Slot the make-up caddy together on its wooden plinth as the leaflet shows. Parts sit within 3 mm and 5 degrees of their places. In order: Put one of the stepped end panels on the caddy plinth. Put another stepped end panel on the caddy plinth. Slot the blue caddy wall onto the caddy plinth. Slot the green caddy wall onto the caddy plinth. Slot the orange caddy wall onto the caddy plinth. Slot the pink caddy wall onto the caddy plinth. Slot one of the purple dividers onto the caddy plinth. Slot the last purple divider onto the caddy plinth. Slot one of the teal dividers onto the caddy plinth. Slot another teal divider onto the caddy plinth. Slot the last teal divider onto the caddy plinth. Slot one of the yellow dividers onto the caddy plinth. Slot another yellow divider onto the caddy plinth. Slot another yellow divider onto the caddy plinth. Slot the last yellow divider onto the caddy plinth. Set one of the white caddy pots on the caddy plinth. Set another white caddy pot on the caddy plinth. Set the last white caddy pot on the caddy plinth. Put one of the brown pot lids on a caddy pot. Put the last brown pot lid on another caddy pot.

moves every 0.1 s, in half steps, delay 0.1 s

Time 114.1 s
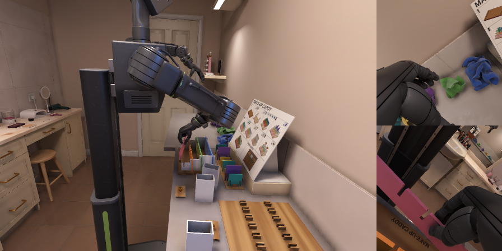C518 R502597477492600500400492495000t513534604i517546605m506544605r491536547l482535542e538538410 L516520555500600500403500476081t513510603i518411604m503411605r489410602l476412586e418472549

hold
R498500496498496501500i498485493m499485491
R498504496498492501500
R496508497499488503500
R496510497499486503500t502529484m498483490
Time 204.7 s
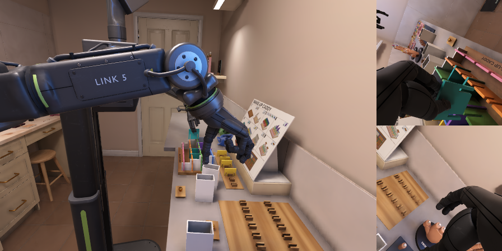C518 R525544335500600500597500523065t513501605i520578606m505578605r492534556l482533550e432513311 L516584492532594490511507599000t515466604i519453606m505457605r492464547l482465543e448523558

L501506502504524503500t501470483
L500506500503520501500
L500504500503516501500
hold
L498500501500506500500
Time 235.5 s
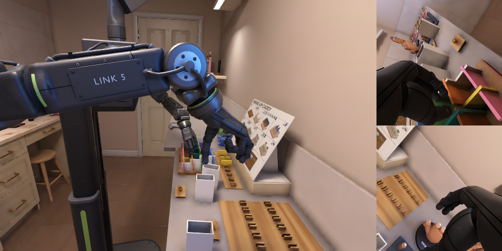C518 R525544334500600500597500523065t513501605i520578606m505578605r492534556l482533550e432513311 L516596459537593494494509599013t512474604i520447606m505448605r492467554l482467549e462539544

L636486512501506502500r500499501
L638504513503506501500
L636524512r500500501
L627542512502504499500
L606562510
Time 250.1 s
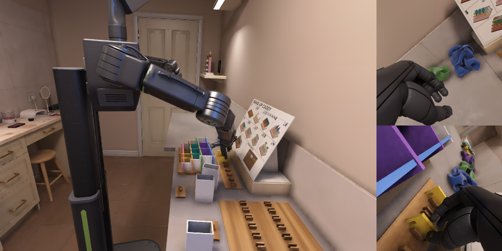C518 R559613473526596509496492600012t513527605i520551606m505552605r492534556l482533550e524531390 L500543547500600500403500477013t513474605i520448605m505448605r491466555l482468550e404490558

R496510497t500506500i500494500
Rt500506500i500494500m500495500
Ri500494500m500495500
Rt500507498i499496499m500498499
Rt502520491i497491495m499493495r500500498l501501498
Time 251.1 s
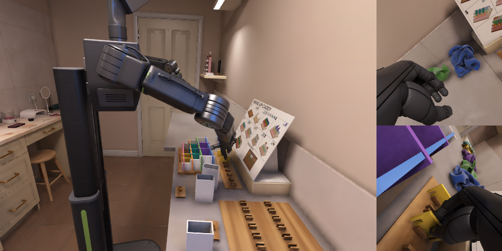C518 R559613473526596509496492600000t512535604i519546605m505546605r492534553l482533547e524532390 L500543547500600500403500477013t513474605i520448605m505448605r491466555l482468550e404490558

R490422498
R479402499r500500498l500501498e524430471
R463390502e517438457
R439390506t506532482i495483492r500500498l500501498e510458456
R417398510500498500500
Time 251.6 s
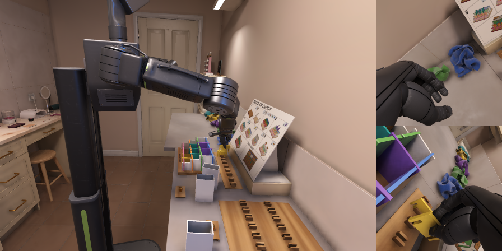C518 R556595474526596509496492600000t512535604i521545605m506547605r492534550l482534544e529519385 L500543547500600500403500477013t513474605i520448605m505448605r491466555l482468550e404490558

R395418516
R381438520500496500500t506531482i497481491r500501499l500501499
R373462522
R369482521
R369502521501498502500
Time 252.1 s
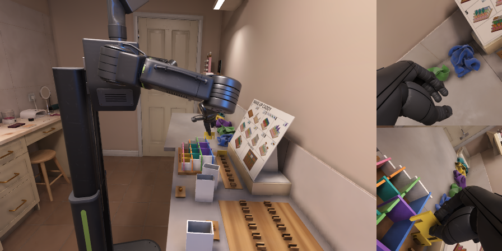C518 R533581478526596509494492600000t513535604i518546606m506546605r492534548l482535543e529517379 L500543547500600500403500477013t513474605i520448605m505448605r491466555l482468550e404490558

R371518521503496501500r500501499
R387536517e480562533
R405546514
R435548508500498500500
R461540503
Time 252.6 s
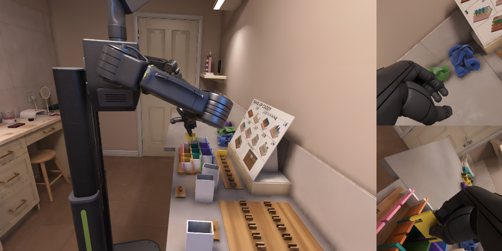C518 R508587482526596510493491599000t513535604i518546606m506546605r492535547l482535543e525530385 L500543547500600500403500477013t513474605i520448605m505448605r491466555l482468550e404490558

R482526500 L498498496
hold
hold
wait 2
R499500498
R501504497500498500500
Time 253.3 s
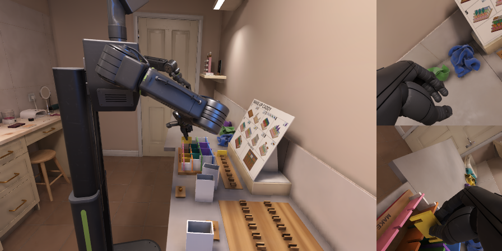C518 R505592482526596510492492599000t513535604i518546606m506546605r492535547l482535543e523535386 L500543547500600500403500477013t513474605i520448605m505448605r491466555l482468550e404490558

R501508497503496501500
R500510496
R500512496
R498512496500498500500
R499512498
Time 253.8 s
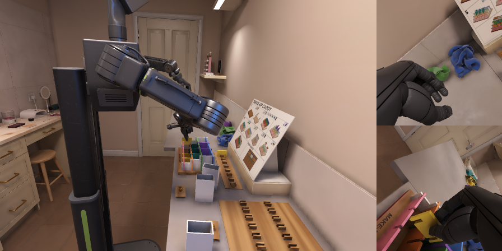C518 R506593482525596511491491599000t513535604i518546606m506546605r492535547l482535543e523536386 L500543547500600500403500477013t513474605i520448605m505448605r491466555l482468550e404490558

R499512498
R499514498
R498514496
R496514497
R498512496
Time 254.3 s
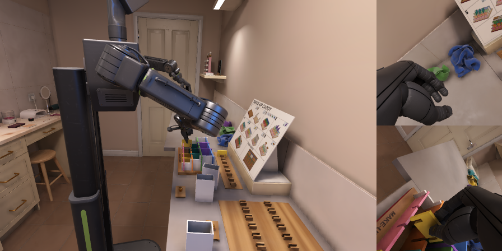C518 R506597482525596511490491599000t513535604i518546606m506546605r492535547l482535543e522538386 L500543547500600500403500477013t513474605i520448605m505448605r491466555l482468550e404490558

R498512496
R499514498t505531483m498484491r499501500
R499516498
R499516498
R501516497
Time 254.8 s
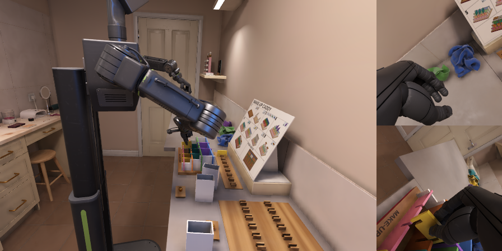C518 R506599482525596511490491599000t513534604i518546606m505545604r491536547l482535543e521539386 L500543547500600500403500477013t513474605i520448605m505448605r491466555l482468550e404490558

R500516496
R501516497
R500518496
R501518497
R498516496
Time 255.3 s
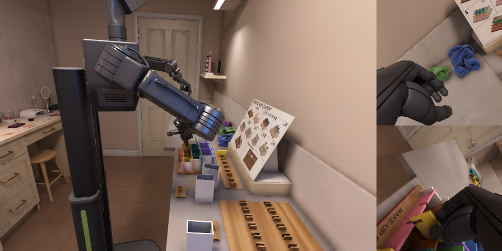C518 R506602482525596511490491599000t512534604i518546606m505545605r491536547l482535543e520541386 L500543547500600500403500477013t513474605i520448605m505448605r491466555l482468550e404490558

R499514498
R499514498
R501514497
R501516497
R500516496e497502504
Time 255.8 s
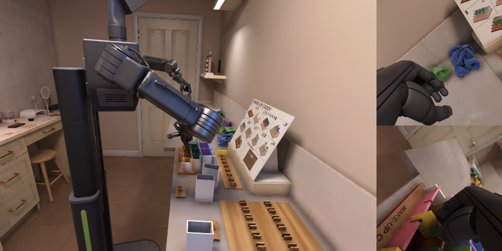C518 R506606483525596511490491599000t512534604i518546606m505545605r491536547l482535543e519542386 L500543547500600500403500477013t513474605i520448605m505448605r491466555l482468550e404490558

R498516496e497504504
R498518496e495506504
R499498498
hold
Rt504531482m499485491
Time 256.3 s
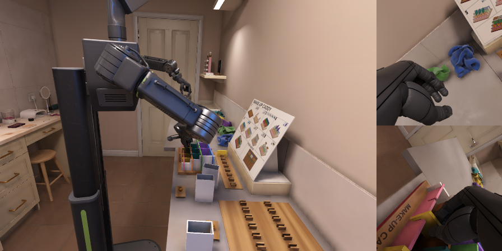C518 R506608482525596511490491599000t512534604i518546606m505545605r491536547l482535543e518543386 L500543547500600500403500477013t513474605i520448605m505448605r491466555l482468550e404490558

hold
hold
hold
hold
R499498498
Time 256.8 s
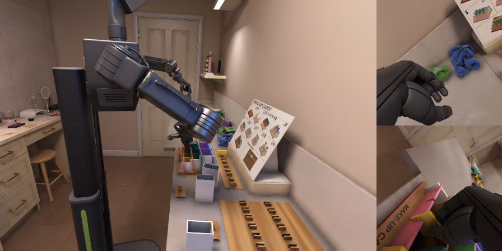C518 R506607482525596511490491599000t512534604i518546606m504545605r491536547l482535543e519542386 L500543547500600500403500477013t513474605i520448605m505448605r491466555l482468550e404490558

R498500496501498497500
R498504496
R498508496
R498512496
R498514496499500498500
R499518498
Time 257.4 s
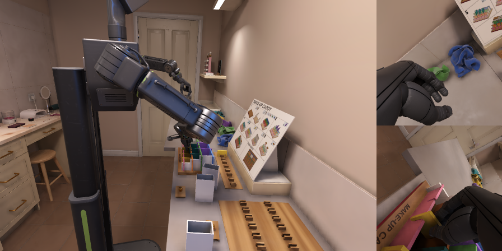C518 R506608482526596512489491599000t512534604i518546606m504546605r491536547l482535543e518543386 L500543547500600500403500477013t513474605i520448605m505448605r491466555l482468550e404490558

R499518498
R499518498
R499514498t504531483i497482491m500486492
R499512498
R499506498i497483492
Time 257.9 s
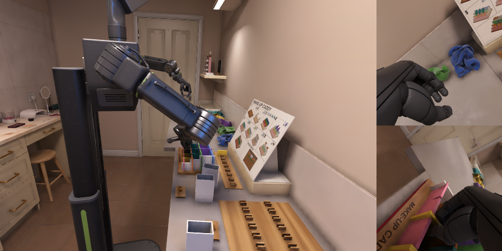C518 R506611482527596511489491599000t512534604i519546606m504545605r491536547l482535543e517545387 L500543547500600500403500477013t513474605i520448605m505448605r491466555l482468550e404490558

Ri495486493
hold
Ri497481490
Rt504528485i500479489m501488493
Rt502514495i500490496m501494497
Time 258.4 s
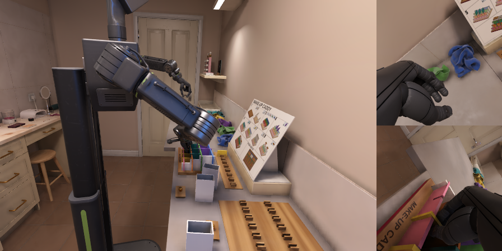C518 R506611482527596511489491599000t511534604i518546606m503545605r491536547l482535543e517545387 L500543547500600500403500477013t513474605i520448605m505448605r491466555l482468550e404490558

R498500496t499500500i496500500m501500500
Rt499499500i497502500m502501500
Rt500499500i499502500m500502500
Rt500499500i499502500m500502500
R499498498t500496500i499504500m500504500r500500501l500500501
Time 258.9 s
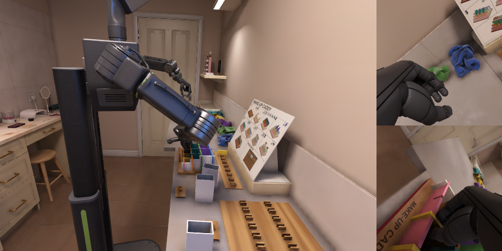C518 R506612482527596511489491599004t511531605i516549606m503548605r491536547l482535543e517545387 L500543547500600500403500477013t513474605i520448605m505448605r491466555l482468550e404490558

R499486498t501494500i501505500m501505500r500498503l500498502
R499468498t501496499i503503499r501498503l501497503
R504444498m501501500r501498504l500499503
R512426501i503500500m501500500r500500505l500500502
R538420506t501500500r500500504l500500501
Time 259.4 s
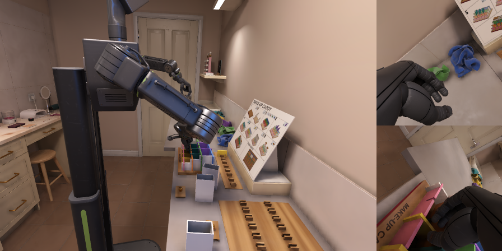C518 R507606483527596511489491599013t512527604i518552605m505552605r492534551l482533546e518543386 L500543547500600500403500477013t513474605i520448605m505448605r491466555l482468550e404490558

R574424512501502497500l501499503e539426508
R605440517500504496500r500500501
R623458522502504495500r500500501
R631480525502504495500l500500501
R633498524501504493500
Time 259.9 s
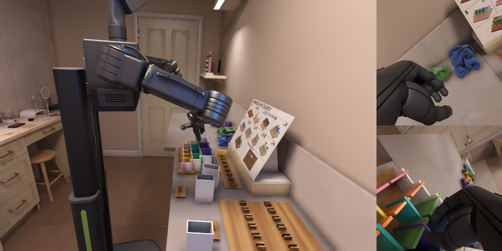C518 R525593486529595511490491599013t513527604i520552605m505552605r492534555l482532549e525529388 L500543547500600500403500477013t513474605i520448605m505448605r491466555l482468550e404490558

R630518523
R627534522499504494500e498466576
R612552518501504493500e487488581
R591566515e475518578
R561564509502502495500e469546556
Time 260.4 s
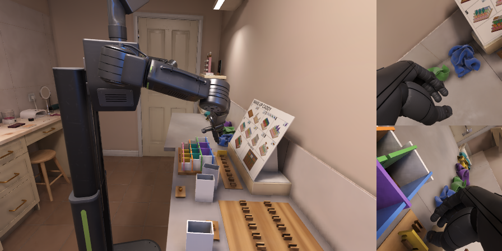C518 R554601492532594510492492599013t513527604i520552605m505552605r492534555l482532550e525522403 L500543547500600500403500477013t513474605i520448605m505448605r491466555l482468550e404490558

R535556504e469556537
R513538499501502497500e477544517
hold
R496508497
hold
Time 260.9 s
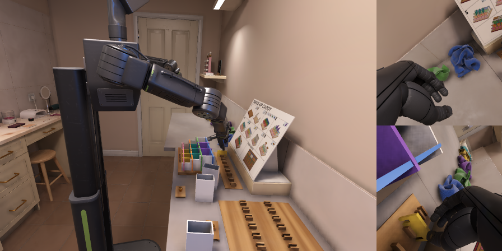C518 R559609493534593510493491599013t513527604i520552605m505552605r492534555l482532550e521529408 L500543547500600500403500477013t513474605i520448605m505448605r491466555l482468550e404490558

hold
hold
R496510497500502500500
R497522499500504500500
R497528499
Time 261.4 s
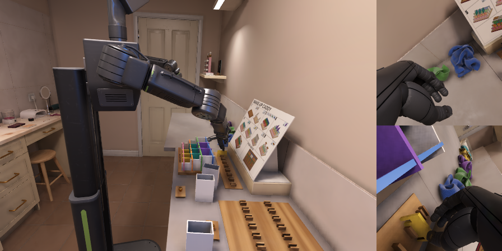C518 R559610493534593510494491599013t513527604i520552605m505552605r492534555l482532550e521530408 L500543547500600500403500477013t513474605i520448605m505448605r491466555l482468550e404490558

R497524499t500501500i500497500m500498500e477538508
R496518497t500504500i500495500m500496500e481534502
Ri500494500m500495500e487526500
Rt500504500i500494499m500495500
Rt500503500i500494499m500495500
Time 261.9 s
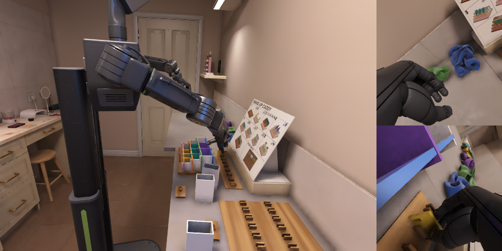C518 R559615493534594510495492600004t513530604i520546606m505547605r492534555l482532550e517537409 L500543547500600500403500477013t513474605i520448605m505448605r491466555l482468550e404490558

Ri500498500m500495500
Rt500505499i499498499m500498499
Rt502518493i498492496m499494496r500500498l500501499
Rt504528485i497486493m499488492l501500498
R496484497t504531482i496484492m499486491r500500497l501500498
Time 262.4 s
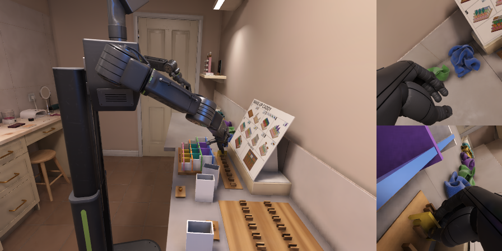C518 R559615493534594510495492600000t513532604i520545605m505545605r492534554l482533549e517537409 L500543547500600500403500477013t513474605i520448605m505448605r491466555l482468550e404490558

R496466497t504530483m500485491l501500498
R496442495r500500498l500500498
R493422494r500500498l500500498
R480402496r500500498l500500498
R465390496
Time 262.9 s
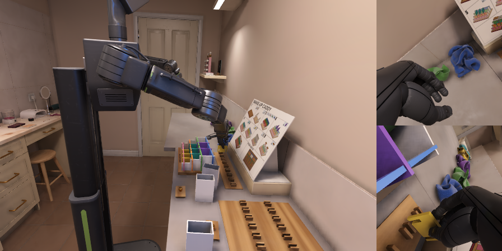C518 R558603493534593510495492600000t513533604i522544605m504545605r492534551l482533546e523528404 L500543547500600500403500477013t513474605i520448605m505448605r491466555l482468550e404490558

R439390497501498502500r500500498l500501498
R418398499
R396418500500498500500
R381438500500498500500t505530483i494484492r500501499l500501499
R370464501
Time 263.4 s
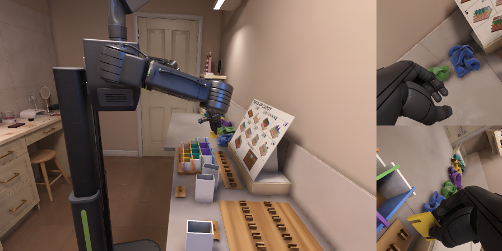C518 R541583493534593510494491599000t513533604i521544605m504545605r492534549l482534543e527522394 L500543547500600500403500477013t513474605i520448605m505448605r491466555l482468550e404490558

R366482501500498500500
R367504503r499501499
R371520503500498500500
R386536502e475552523
R405546500500498500500
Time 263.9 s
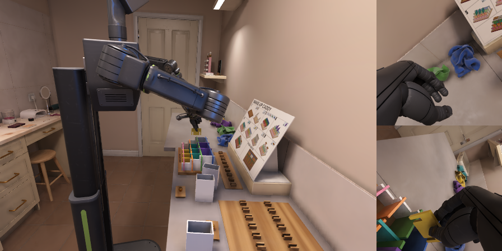C518 R516583494534593510493492599000t513533604i519545605m504544605r491535548l482535543e525529395 L500543547500600500403500477013t513474605i520448605m505448605r491466555l482468550e404490558

R434546500
R462540498498498501500
R481524498t504529484i497482491r500501499
R492512497
hold
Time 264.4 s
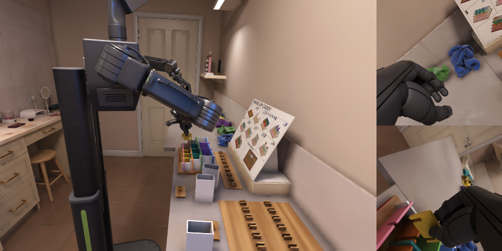C518 R505591494534593510492492599000t513533604i519545605m504544605r491536547l482535543e520537398 L500543547500600500403500477013t513474605i520448605m505448605r491466555l482468550e404490558

hold
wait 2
R501500497501498502500
hold
R501502497501496502500
R499502498501496502500
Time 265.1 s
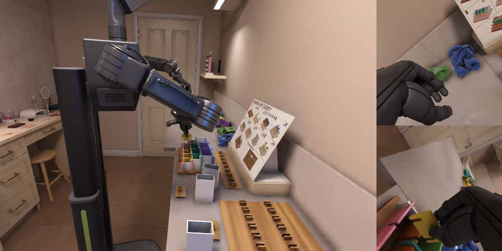C518 R505592495533594511491492599000t513533604i519545605m504544605r491536547l482535543e520537398 L500543547500600500403500477013t513474605i520448605m505448605r491466555l482468550e404490558

R497502499501496502500
R497502499501496502500
R499502498501496502500
R498504496499496503500
R498506496
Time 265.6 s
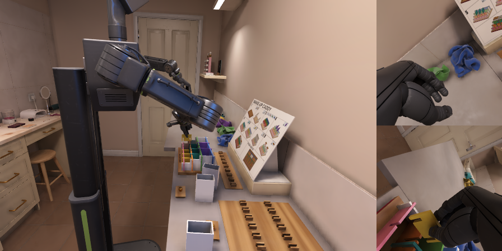C518 R505593495532594512488492599000t513533604i519545605m504544605r491536547l482535543e520537398 L500543547500600500403500477013t513474605i520448605m505448605r491466555l482468550e404490558

R498510496501498502500
R499512498501498502500t503529484
R499512498
R499512498500498500500
R498512496
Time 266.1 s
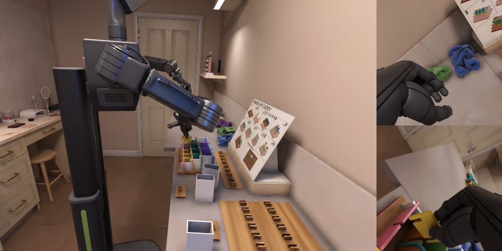C518 R505595495530595512486492599000t512533604i519545605m504545605r491536547l482535543e520538397 L500543547500600500403500477013t513474605i520448605m505448605r491466555l482468550e404490558

R498514496
R498514496
R499514498
R497514499
R497514499
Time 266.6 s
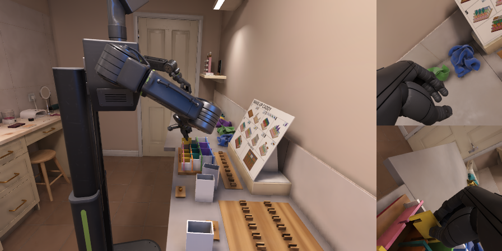C518 R505598495530595512486492599000t512533604i519545605m504544605r491536547l482535543e519539397 L500543547500600500403500477013t513474605i520448605m505448605r491466555l482468550e404490558

R498514496
R499514498
R499514498
R499514498
R499514498
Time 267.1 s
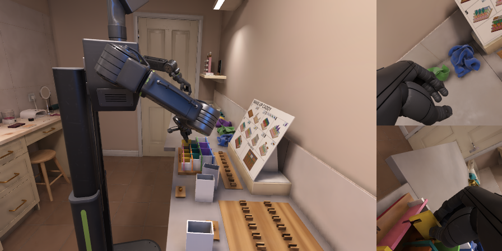C518 R505601495530595512486492599000t512533604i519545605m504544604r491536547l482535543e518541398 L500543547500600500403500477013t513474605i520448605m505448605r491466555l482468550e404490558

R501516497
R501514497
R501514497
R501514497
R501514497
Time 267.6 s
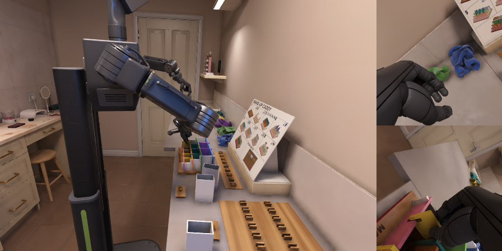C518 R506604495530595512486492599000t512533604i519545605m504544604r491536547l482535543e517542398 L500543547500600500403500477013t513474605i520448605m505448605r491466555l482468550e404490558

R501514497
R499514498t503528485m500486492
R499514498
R499516498
R499516498
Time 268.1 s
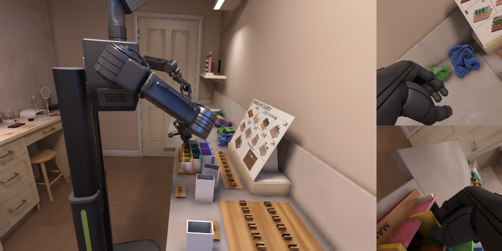C518 R506607495530595512486492599000t512533604i519545605m505544605r491536547l482535543e516544398 L500543547500600500403500477013t513474605i520448605m505448605r491466555l482468550e404490558

R499514498
R499514498e498502505
R499514498
R499514498
hold
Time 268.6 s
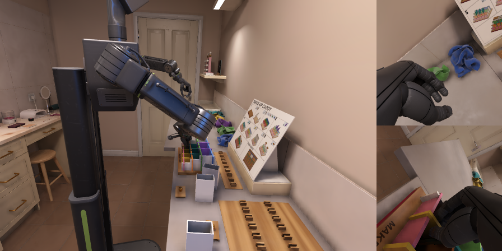C518 R506611495530595512486492599000t512533604i519545605m505544605r491536547l482535543e515545398 L500543547500600500403500477013t513474605i520448605m505448605r491466555l482468550e404490558

hold
hold
R499500498t501521491i498487494m499490495
R499498498t500506498i500496499m500497499
Rt500499500i500501500m501500500
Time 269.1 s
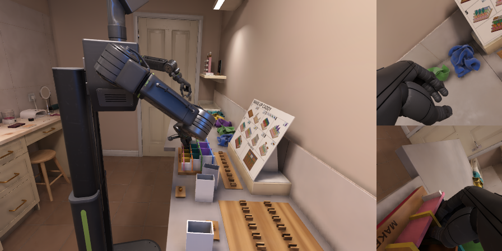C518 R506611495530595512486492599000t512533604i519545605m503545605r491536547l482535543e515546398 L500543547500600500403500477013t513474605i520448605m505448605r491466555l482468550e404490558

Rt500499500i500501500m501501500
Rt500499500i500502500m500502500
R499496498t500499500i500502500m500503500
R498482496t500496500i499505500m500505500r500500501l500500501
R496464497t500496500i500504500r500499503l500499503
R498444496m501503500
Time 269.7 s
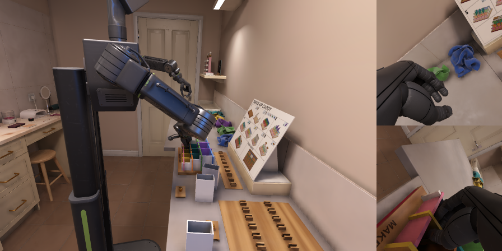C518 R506610495530595512486492599009t512528604i519550605m505550605r491536548l482535543e516544398 L500543547500600500403500477013t513474605i520448605m505448605r491466555l482468550e404490558

R502432490501502502500i501503500m501503500r500499505l500499504
R513432465497506508500t501493500i501508500m500508500
R523440436496510515500t501488500i500513500m500513500r500500503l500500502e536450444
R536450406496516524500t500484500i500516500m500516500r500500502l501500501e535446415
R544460387494518529500t500485500i500514500m500514500l501500501
